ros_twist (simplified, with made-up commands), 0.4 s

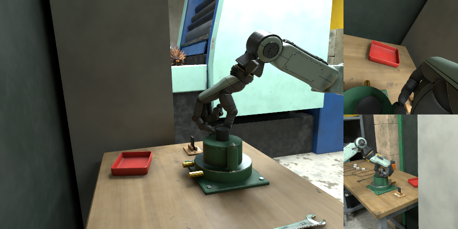R 694 33 916, 6 8 -99, 81 -59 0, 0, tips 22 41 129, 25 68 131, 8 52 80, -13 49 71. Camera 896 643 1110, -14 -97 -21, -99 15 -5

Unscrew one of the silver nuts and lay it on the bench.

twist: {linear: {x: 0.003, y: 0.001, z: 0.001}, angular: {x: 0.00, y: 0.00, z: 1.32}}
gripper: {position: 0.000}
thumb: {thumb_x: 0.000, thumb_y: 0.000, thumb_z: 0.000}
index: {index_x: 0.000, index_y: -0.002, index_z: -0.003}
middle: {middle_x: 0.000, middle_y: 0.003, middle_z: -0.005}
ring: {ring_x: 0.000, ring_y: 0.001, ring_z: -0.004}
